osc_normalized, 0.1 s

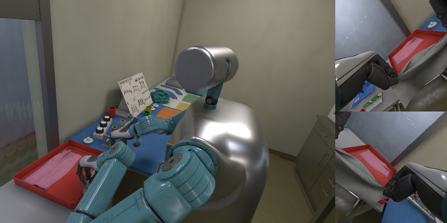R 403 -95 148, 17 0 -98, 98 1 17, 0, tips 16 30 124, 21 45 124, 3 44 124. L 399 101 147, 17 0 -99, -99 -1 -17, 0, tips 14 -31 124, 21 -45 124, 3 -45 124. Base. Camera 40 569 724, 20 -89 -41, -94 -30 17

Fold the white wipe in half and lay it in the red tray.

[0.000, 0.000, 0.000, 0.000, 0.000, 0.000, 1.00, 0.000, 0.000, 0.000, 0.000, 0.000, 0.000, 0.000, 0.000, 0.000, 0.000, 0.000, 0.000, 0.000, 0.000, 0.000, 1.00, 0.000, 0.000, 0.000, 0.000, 0.000, 0.000, 0.000, 0.000, 0.000, -0.002, -0.005, 0.000]
